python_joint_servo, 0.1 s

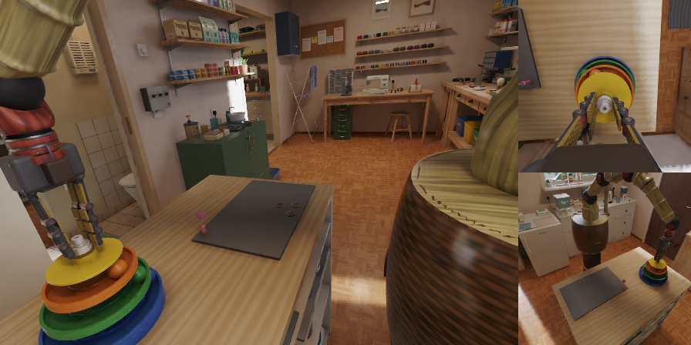R joints -24 43 22 65 0 51 -163, 691 297 196, -1 0 -100, -12 99 0, 30. Torso joints 412. Base. Camera 174 428 458, 53 -76 -37, -84 -54 -10
arm.servo_j([-0.423, 0.749, 0.376, 1.127, -0.002, 0.891, -2.840])
arm.gripper.move(0.030)
torso.move(0.412)
base.move(0.000, 0.000, 0.000)

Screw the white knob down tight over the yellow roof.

arm.servo_j([-0.423, 0.753, 0.377, 1.123, 0.003, 0.886, -2.376])
arm.gripper.move(0.021)
